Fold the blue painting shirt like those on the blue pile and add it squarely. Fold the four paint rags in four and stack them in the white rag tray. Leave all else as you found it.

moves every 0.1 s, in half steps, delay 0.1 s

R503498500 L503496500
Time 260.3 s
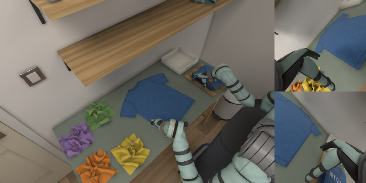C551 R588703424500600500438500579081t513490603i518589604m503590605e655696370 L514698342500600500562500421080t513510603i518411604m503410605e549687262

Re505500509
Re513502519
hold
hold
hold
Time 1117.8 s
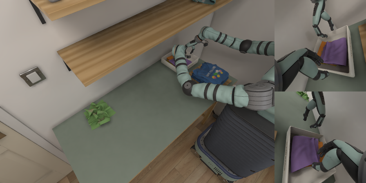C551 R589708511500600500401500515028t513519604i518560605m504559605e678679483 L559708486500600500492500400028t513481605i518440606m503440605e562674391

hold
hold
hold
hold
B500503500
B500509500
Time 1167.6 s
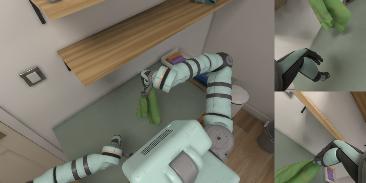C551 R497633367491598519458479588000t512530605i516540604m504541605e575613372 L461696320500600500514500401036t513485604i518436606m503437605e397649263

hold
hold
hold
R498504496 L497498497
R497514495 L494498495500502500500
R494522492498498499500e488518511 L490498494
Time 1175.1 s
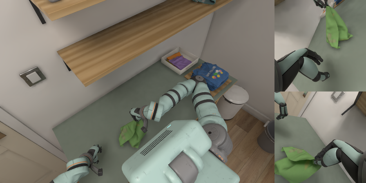C551 R483684351495600505421493561000t511530605i516539604m504540605e562653379 L433703310500600500494500400036t513485604i518436606m503437605e391648226

hold
hold
R507494501500498500500 L504498498
R513492503500496500500 L507500501
R519492505500492500500 L510502503500502500500
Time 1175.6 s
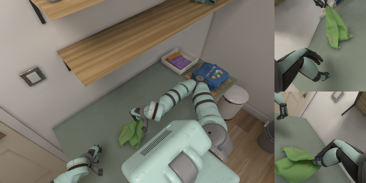C551 R484684351495600505420493560000t511530605i516539604m504540605e564653379 L434704311500600500493500400036t513485604i518436606m503437605e391649227

R523490506500490500500 L510502503500504500500
R525492508500490500500e533538489 L513504503
R525492508500488500500e518616473 L515506504500502500500
R528496510500488500500e496664452 L513506506500504500500
R531500513500490500500e480662436 L512504505
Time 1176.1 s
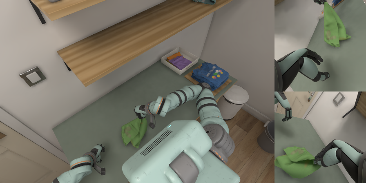C551 R490682354494600503414493551000t511530605i516539604m504540605e571673373 L437706312500600500490500400036t513485604i518436606m503437605e391651230

R532504514500490500500e480628434 L515504504502502501500
R531506513501490498500e497580448 L515504504502504501500
R528512513501490498500e511548462 L513506503500504500500
R528516513500488497500e517536467 L513506503500504500500
R525516513500490497500 L513506506
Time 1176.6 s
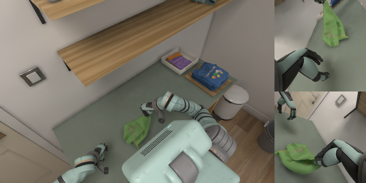C551 R498685358495600502409494542000t511530605i516539604m504540605e572695360 L440708314500600500487500401036t513485604i518436606m503437605e391654233

R521518512501492498500 L513504506500502500500
R518520513501494498500 L515504504500504500500
R518522513500494497500 L513506503
R517522511500494497500 L513506503500502500500
R512520507e500526469 L510504503500502500500
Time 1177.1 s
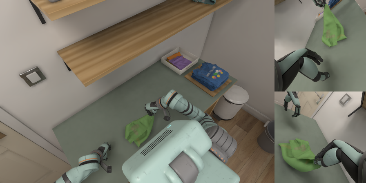C551 R503692362496600501407496535000t511530605i516539604m504540605e577702352 L444710316500600500485500401036t513485604i518436606m503437605e392657237

R510516506501498498500 L509500502
R509512502 L507500501500502500500
R504504501500498500500
R501498498
hold
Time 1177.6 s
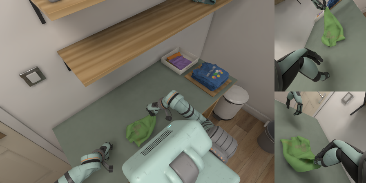C551 R505695363497600501406496534000t511530605i516539604m504540605e577706348 L445711316500600500483500401036t513485604i518436606m503437605e392658238

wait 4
L500498497
hold
hold
hold
L509500508503502500500
